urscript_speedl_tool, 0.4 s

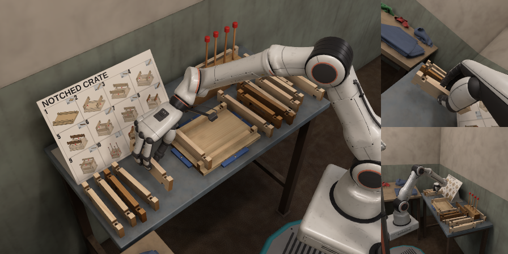R -128 1042 854, -24 95 -20, -72 -32 -62, 11, tips 21 49 176, 34 81 178, 8 81 177, -14 58 84, -30 58 75. Base. Camera 1925, 0 72 69, 100 0 0

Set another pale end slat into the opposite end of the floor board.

speedl(in_tool([0.003, -0.214, -0.149, 0.09, -0.01, 0.01]), a=5)
rq_move(255)
set_thumb([0.000, 0.000, 0.000])
set_index([0.000, 0.000, 0.000])
set_middle([0.000, 0.000, 0.000])
set_ring([-0.002, 0.005, -0.006])
set_little([-0.002, 0.003, -0.006])
set_base([0.000, 0.000, 0.000])
